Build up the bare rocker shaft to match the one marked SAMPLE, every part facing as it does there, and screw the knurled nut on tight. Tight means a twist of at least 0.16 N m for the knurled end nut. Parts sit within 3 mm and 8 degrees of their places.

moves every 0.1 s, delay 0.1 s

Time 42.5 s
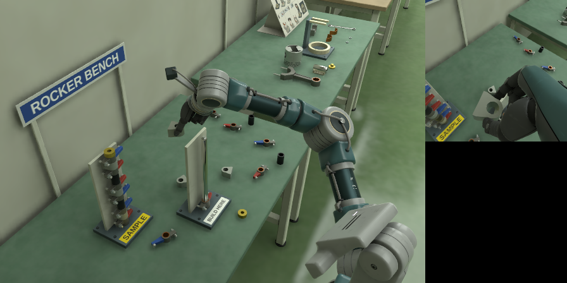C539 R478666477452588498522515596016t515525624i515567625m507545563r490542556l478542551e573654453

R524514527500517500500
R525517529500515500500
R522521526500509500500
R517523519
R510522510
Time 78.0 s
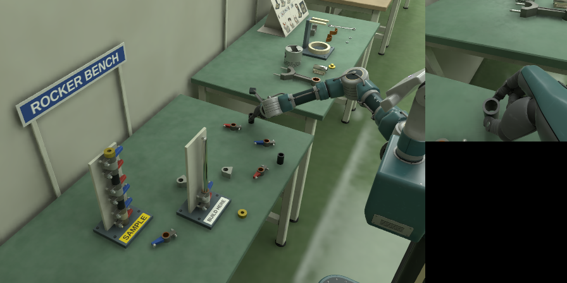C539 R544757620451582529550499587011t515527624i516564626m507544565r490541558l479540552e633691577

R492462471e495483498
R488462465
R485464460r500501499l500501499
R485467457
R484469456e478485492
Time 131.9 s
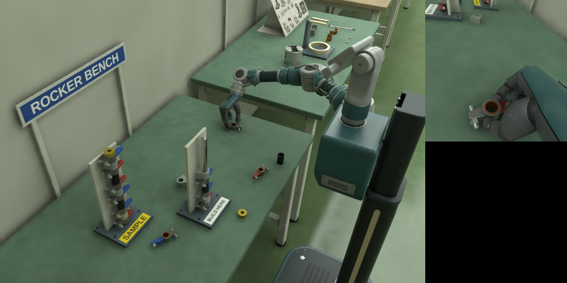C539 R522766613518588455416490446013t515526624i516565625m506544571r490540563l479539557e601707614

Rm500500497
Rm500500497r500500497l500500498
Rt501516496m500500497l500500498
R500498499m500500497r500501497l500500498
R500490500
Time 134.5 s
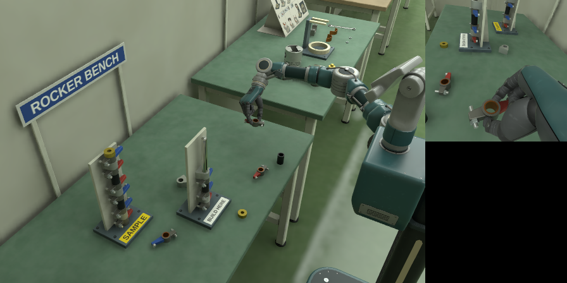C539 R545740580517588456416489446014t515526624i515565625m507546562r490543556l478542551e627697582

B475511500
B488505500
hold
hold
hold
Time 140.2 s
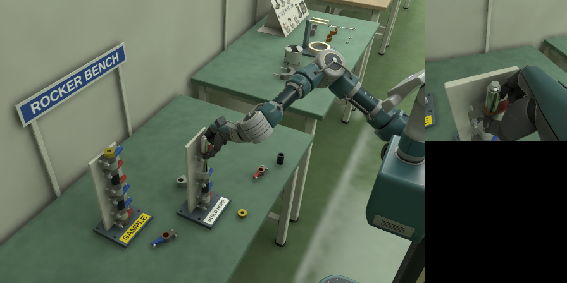C539 R492708495449586493469490595014t515526624i515565625m507546562r490543556l478542551e584653528

R501527500500494500500
R501518500500495500500
R501511500500497500500
R501504499
R501501499500499500500
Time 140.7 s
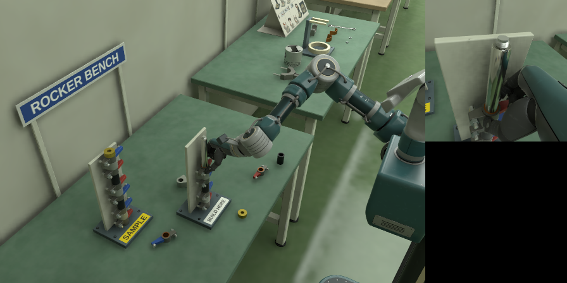C539 R492719495450586489462490592014t516526624i515565625m507546562r490543556l478542551e583657531

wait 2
Rt500510498i501491498
Rt500501500i500499500
R500501499t500499500i500501500
Rt500499500i500501500
Rt500498500i500502500
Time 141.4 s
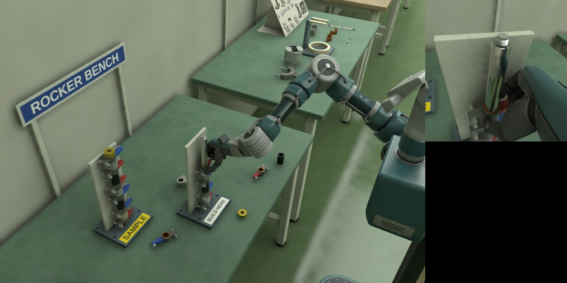C539 R492720495450586488462490592017t516524624i515567626m507546562r490543556l478542551e583657531

Rt500498500i500503500
Rt500498500
Rt500499500i500503500
Rt500501500i500503500
Rt500501500
R501495500i500504500
R503486500
R509479502
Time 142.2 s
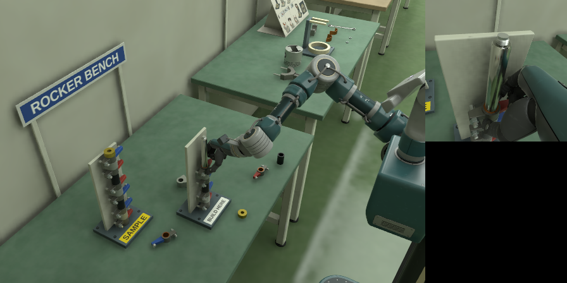C539 R493718495450586489462490592019t516523624i515569625m507546562r490543556l478542551e584656531

R519476505e517483510
R526479505t500497500i500504500m500499503r500498502l500499502
R529483499t500496500i500503500m500499506r500497504l500499503
R526490499r500498507l501497504
R520495507501499500500m500500506l501499505
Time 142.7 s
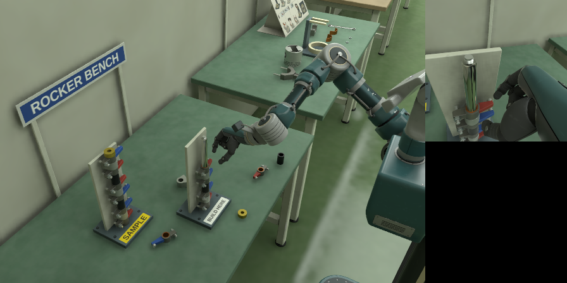C539 R505708496450586488462490592024t516520624i515574625m507544568r490540560l478540554e593649537

R514500519500497500500m500500505r500500504e519499521
R510504532499493500500m500499505r500500502l500500503e526505532
R507506542499488500500r500500502e533513542
R506508550498484500500r500500502l500500502e541520548
R505509553498481500500e546524547
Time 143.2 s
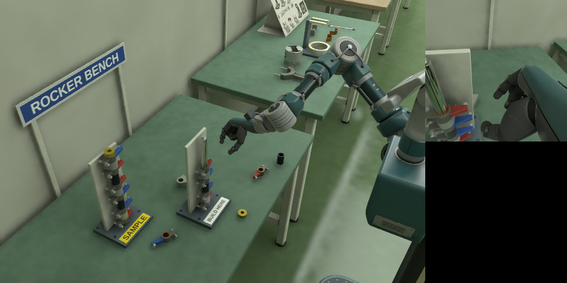C539 R510710514452586479447491585024t516519624i515574625m507543574r490540565l479539558e608653554

R506509553498480501500e547526541
R509511551498480501500e546526534
R514514548497481500500e545525528
R520516545498481500500e542524522
R525518540498481500500
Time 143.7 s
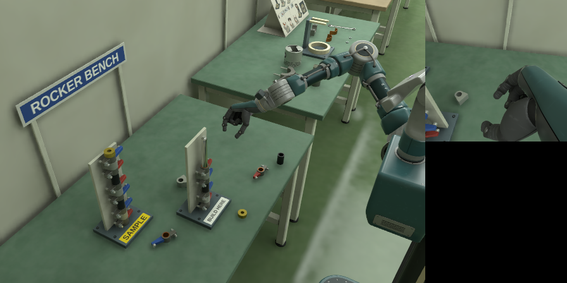C539 R517718540464584460421495561024t516519624i515574625m507543574r490540566l478540559e632665571

R530519535498481500500
R535522530499481500500
R539523524499480500500
R541524519499479500500
R543525515499479499500
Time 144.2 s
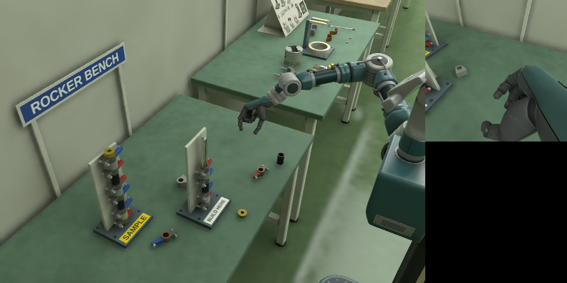C539 R537730555481583448405497531024t516519624i515574625m507543574r490540566l478540559e651683577

R544525512499480499500
R544525510499481499500
R543526509499484499500e522513498
R540527508499489499500e522508497
R533526504500494500500
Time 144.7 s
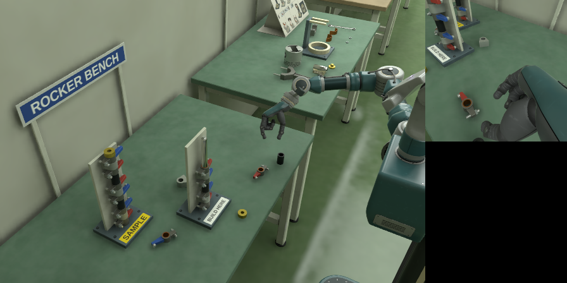C539 R560744561498582443400499502024t516519624i515574625m507543574r490540566l478540559e664692577

R524525500
R513521496
R506515495
R502507496
R501502498
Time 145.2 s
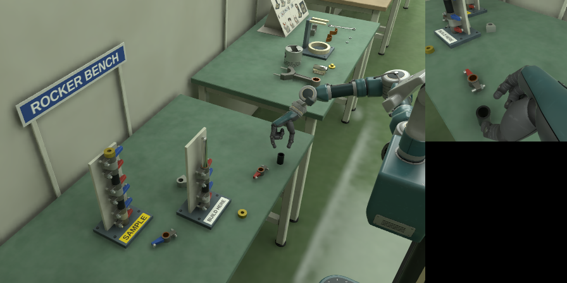C539 R567753560500582443400499500024t516519624i515574625m507543574r490540566l478540559e669695576

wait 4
R499499499
hold
hold
hold
R500505495500500499500
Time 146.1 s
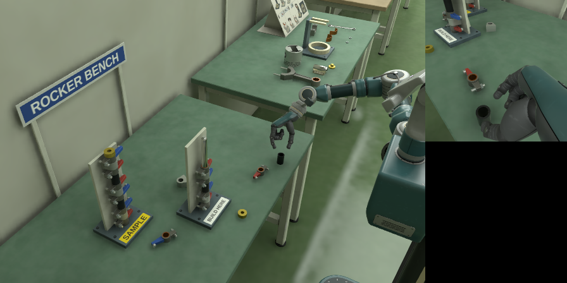C539 R567753560500582443400499500024t516519624i515574625m507543574r490540566l478540559e669695576

R499512491
R499517489
R499518491
R500515494500500500500
R501512496
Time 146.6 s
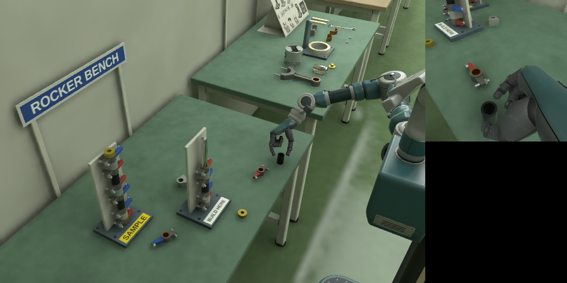C539 R566761556501582443400500500024t516519624i515574625m507543574r490540566l478540559e666697576

hold
R500502498
hold
Rt500505500i500495500
Rt500511500i500490500
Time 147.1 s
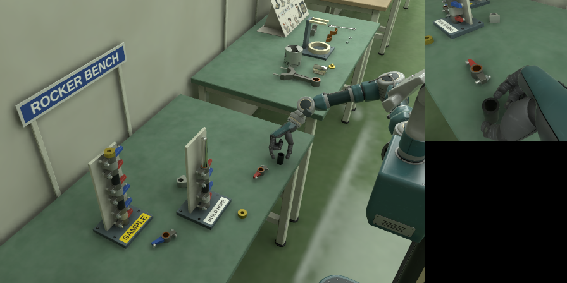C539 R566763556500582443400500500023t516520624i515574625m507543574r490540566l478540559e666697576

Rt499511500i500489500
Rt499504500i500494500
Rt500502499i501497499r500500499
Rt501508497i502492497m500500497r500500497l500500498
Rt502513496i502488496l501500497
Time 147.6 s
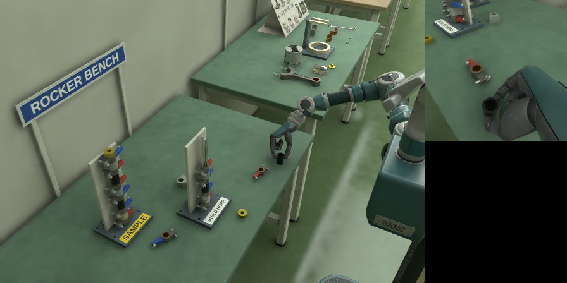C539 R566763556501582443400500500012t515527624i516566625m507543573r490540565l478540559e666697576

Rm500500497r500500497
Rt501514496i501487496m500500497r500500497l501501498
Rm500500497r500500497l500500498
Rt501513497m500500497r500500497l500500498
Rm500500497r500500497l500500498
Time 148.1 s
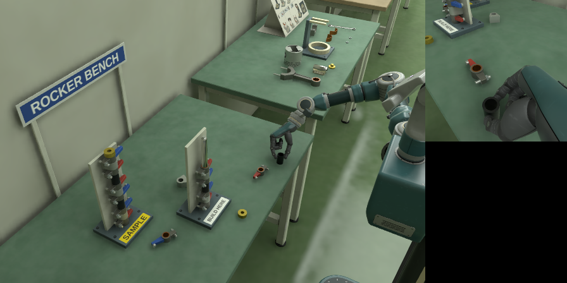C539 R566763556501582443400500500011t515529624i515565625m507544568r490540560l479540555e666697576

hold
R500494499m500500497r500501498l500501498
R500485500
R497475499
R492466495m500501498r499501498l500501498
R485459488500502500500e496488500
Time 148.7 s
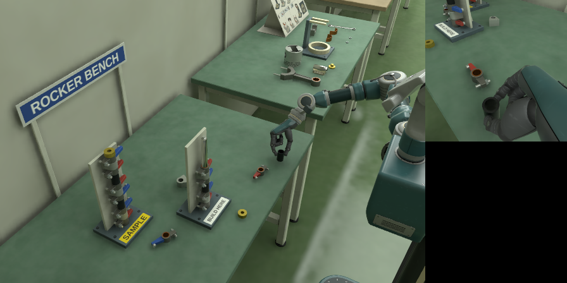C539 R565756556500582443400500500011t515529624i515565625m507544564r490541558l478541552e667695576

R478455480500507499500e492485501
R474455475500512499500m500501500r500502499e491483501
R473458473500518500500e491481500
R473460472500522500500e490479500
R473463471500523500500e485477500
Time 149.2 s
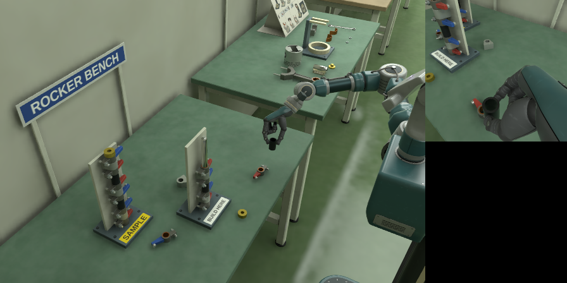C539 R552734546489582444402501521011t515529624i515565625m507545563r490543555l478542551e662686577

R473465471499523500500e476473498
R472466471499523500500e470473497
R471464469500524500500e462477496
R469463468500525500500
R466461466500527500500
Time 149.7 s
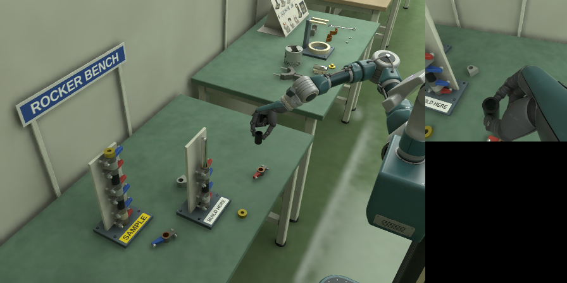C539 R536715531467582453419500559011t515529624i515565625m507545563r490543555l478542551e644672575

R465458464500528500500
R464457463500528500500
R464457463500528500500e438454452
R463458463500529500500e441456442
R464459463501528500500e446464436
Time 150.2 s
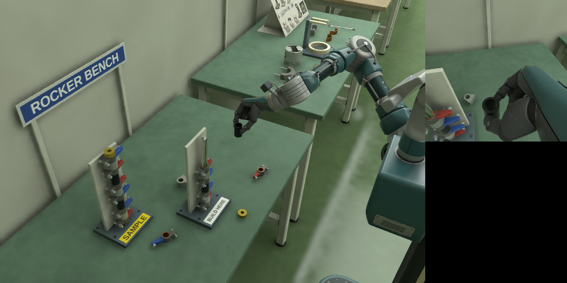C539 R516693514448582475457500590011t515529624i515565625m507545563r490543555l478542551e611649554

R465461464501524500500e452475435
R468464467500519500500e461483440
R471471472500512500500e470492450
R475480477500506500500e477498461
R480491481
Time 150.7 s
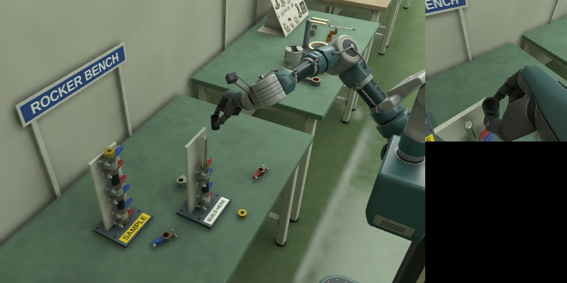C539 R498675499443582494490500600011t515529624i515565625m507545563r490543555l478542551e592641525

R486500486500500501500
R493509492
R498512497
R500508499
hold
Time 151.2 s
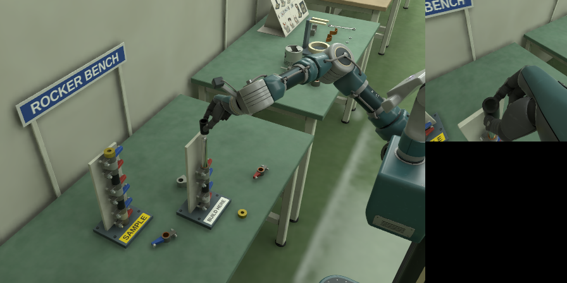C539 R493677494443582495491500600011t515529624i515565625m507545563r490543555l478542551e588643521

hold
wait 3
R501500500
Rt502514496i502487497
hold
hold
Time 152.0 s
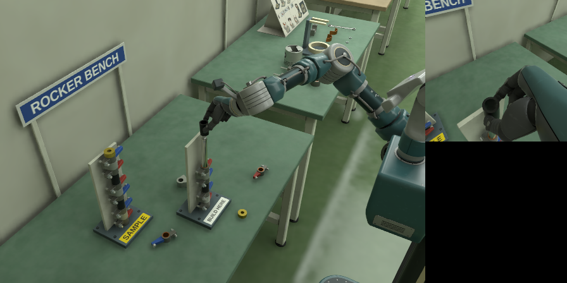C539 R493678494443582494491500600011t515529624i515565625m507545563r490543555l478542551e588643521

hold
R502502498500500503500
R502504497500500505500
R502507498
R501510499
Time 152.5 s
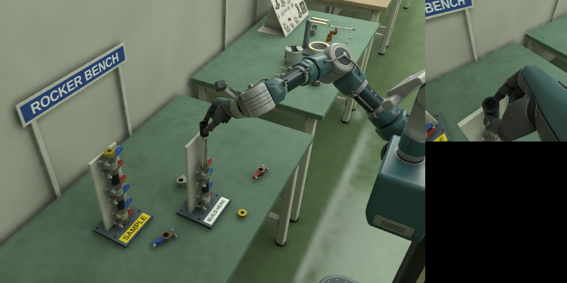C539 R493679494439579494491500600011t516529624i515565625m507545563r490543555l478542551e589643523

R500511499
R501511499
R501514499e498503500
R501519499
R501526498
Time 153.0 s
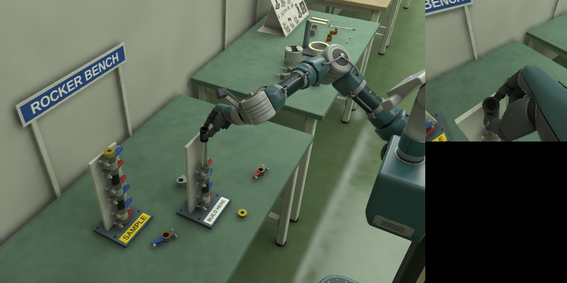C539 R493686494439579495491500600011t516529624i515565625m507545563r490543555l478542551e588645524

R501532499
R501536499
R501536499e491513502
R501531499
R501525498
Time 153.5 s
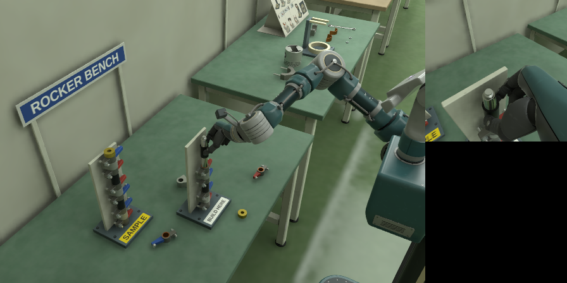C539 R493703494439579495491500600011t516529624i515565625m507545563r490543555l478542551e584652525

R502518499
R501512499
R501505499
hold
hold
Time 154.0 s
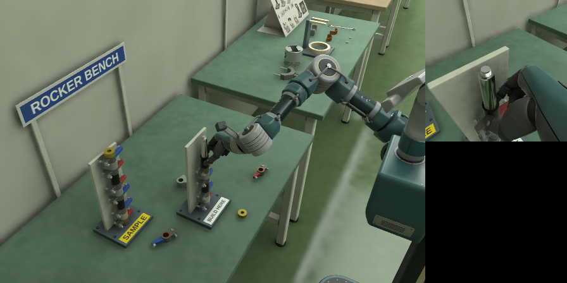C539 R493710494439579495491500600011t516529624i515566625m507545563r490543555l478542551e582655526

R501500499t501510497i502490497
Rt500503499i500496499
Rt500499500i500501500
Rt500499500i500501500
Rt500498500i500502500
Rt500498500i500502500
Rt500496500i500504500m500499502r500499501l500499501
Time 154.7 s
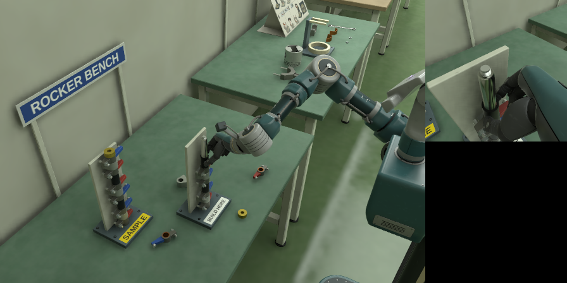C539 R493711494439579494491500600015t516526624i515568625m507545563r490543555l478542551e582655526

Rt500496500i500504500m500499505r500499502
Rm500500506r500498506l500499504
Rt500498500m499500506r500499504l501497505
R501498499m499500505r500498507l501499506
R503490498m500499505r500499505
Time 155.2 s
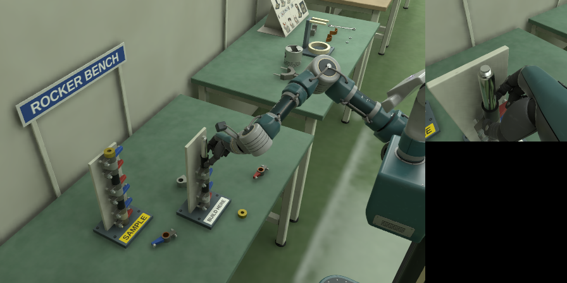C539 R493710494439579494491500600021t516522624i515572625m506544571r490541562l478539556e582655526

R507482498r500499504l500501503
R517477499r500500502l500500502e512485504
R527477500t500498501i500501500e517481508
R535481496
R537488492501498500500
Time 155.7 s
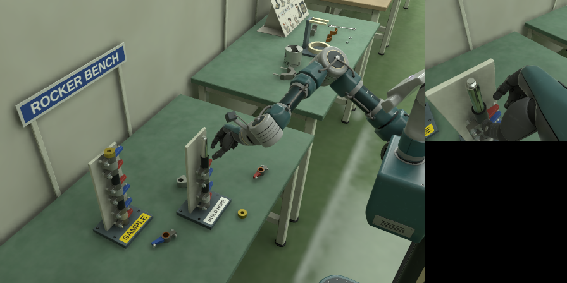C539 R503700493439579494491500600023t515520625i515573625m507544574r490540566l478539559e589647529

R537497493501490499500
R537503499501481497500
R534507504502475497500e533501540
R529507505502472497500e535506541
R525508505502471497500e535512541
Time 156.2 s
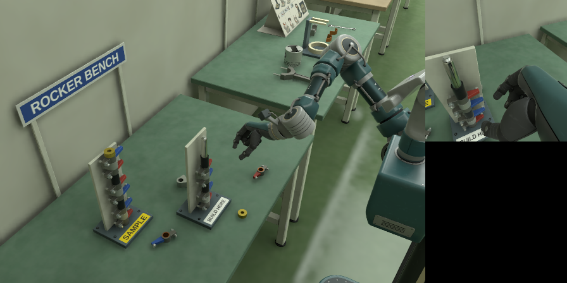C539 R521702492447582477458498591023t515520625i515574625m507544574r490540566l478539559e604646545

R523507505503470497500e536517540
R522508505503470497500e536520537
R522508504503471498500e536522533
R521508505503471499500e536522529
R521509506504470499500
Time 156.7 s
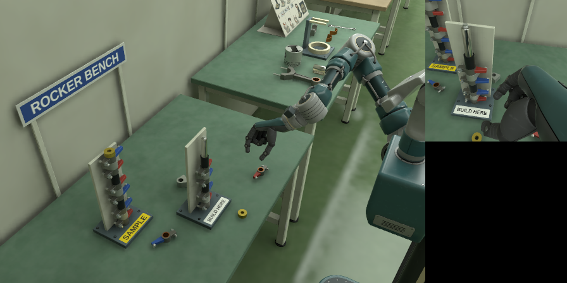C539 R533706495468585459418496557023t515520625i515574625m507544574r490540566l478539559e622655563

R520510507504470499500
R518512508504470500500
R516513511504470500500
R514514513504471501500
R511514514503471501500
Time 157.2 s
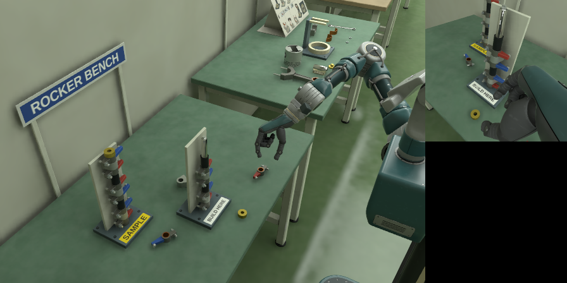C539 R544713500493589455400495506023t515520625i515574625m507544574r490540566l478539559e636668573

R509515514504470502500
R506516515504470502500e500528507
R504517516504470503500e494525504
R502516517503470503500e489524502
R500516517503470503500e483523500
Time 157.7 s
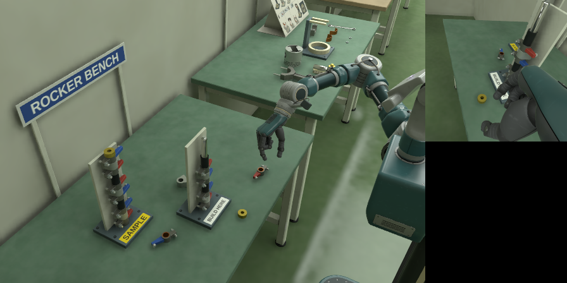C539 R547722510513592462411493454023t515520625i515574625m507544574r490540566l478539559e635682576

R498517517503470504500e479520498
R497517516502470504500e476517496
R496516517502470504500e474514494
R495516517502470504500
R494516517502470504500
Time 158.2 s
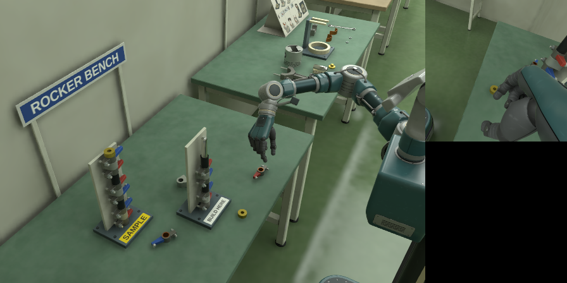C539 R546731520524594475448491415023t515520625i515574625m507544574r490540566l478539559e623690573

R494516517501470505500
R494516517501471505500
R495517518500471504500e469507485
R494521521500472504500e468508483
R493525525500475504500e471509483
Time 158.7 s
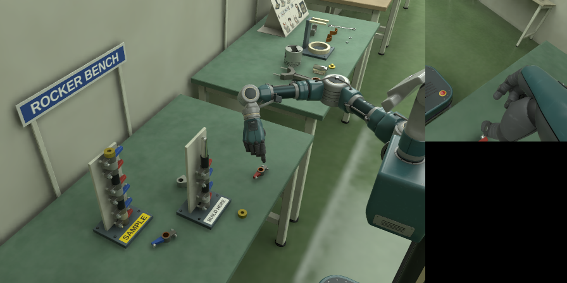C539 R543740531526596489499489401023t515520625i515574625m507544574r490540566l478539559e607696566

R494528524501483502500
R496528520501492501500
R499524513
R501519506
R501510501
